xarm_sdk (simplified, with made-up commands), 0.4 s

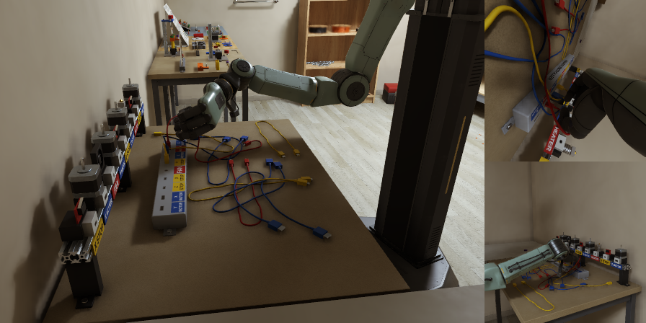R 766 -25 81, 92 -16 -36, 16 99 -3, 5, tips 22 39 128, 24 74 131, 8 52 89, -13 48 80. Base. Camera 979 885 434, -37 -82 -43, -91 41 -1
arm.set_servo_cartesian([765.9, -25.5, 80.7, -174.9, 68.7, 175.8])
arm.set_gripper_position(39)
arm.move_thumb(22.1, 38.7, 128.5)
arm.move_index(24.1, 74.0, 130.5)
arm.move_middle(7.6, 51.9, 89.5)
arm.move_ring(-13.3, 48.2, 79.6)
base.move(0.0, 0.0, 0.0)

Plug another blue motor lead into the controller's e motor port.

arm.set_servo_cartesian([741.8, -21.3, 104.4, -174.9, 68.7, 175.8])
arm.set_gripper_position(37)
arm.move_thumb(22.1, 39.3, 129.1)
arm.move_index(23.8, 73.9, 130.7)
arm.move_middle(7.6, 52.1, 89.6)
arm.move_ring(-13.3, 48.2, 79.7)
